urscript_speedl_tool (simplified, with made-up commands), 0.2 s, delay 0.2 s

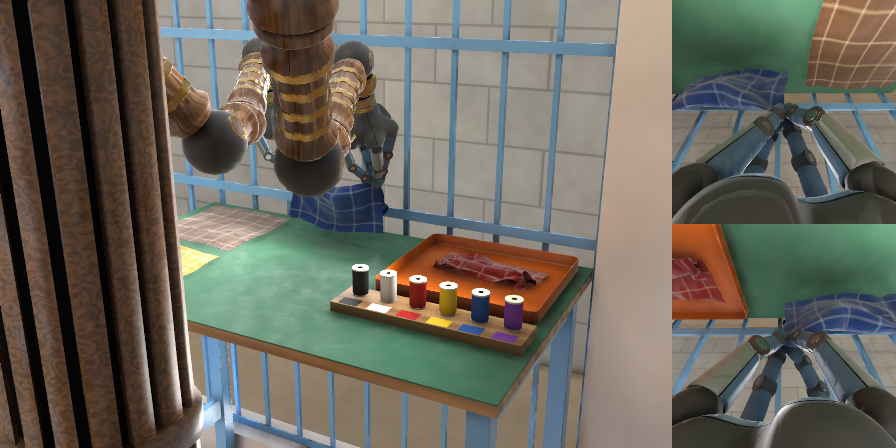R 78 469 1638, 17 94 29, -27 -24 93, 4, tips 0 -6 181, 6 5 176, 0 18 173, -7 5 182. L -115 469 1754, 18 94 29, -95 24 -21, 3, tips 0 10 182, 8 0 183, 0 -12 180, -7 0 183. Base. Camera 618, -1 33 94, 100 2 0

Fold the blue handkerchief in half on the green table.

right: speedl(in_tool([-0.011, 0.012, 0.023, -0.04, -0.04, 0.00]), a=5)
right: rq_move(255)
right: set_thumb([0.000, 0.000, 0.000])
right: set_index([0.000, 0.000, 0.000])
right: set_middle([0.000, 0.000, 0.000])
right: set_ring([0.000, 0.000, 0.000])
left: speedl(in_tool([-0.013, -0.009, 0.026, 0.05, -0.04, 0.00]), a=5)
left: rq_move(255)
left: set_thumb([0.000, 0.000, 0.000])
left: set_index([0.000, 0.000, 0.000])
left: set_middle([0.000, 0.000, 0.000])
left: set_ring([0.000, 0.000, 0.000])
set_base([0.000, 0.000, 0.00])
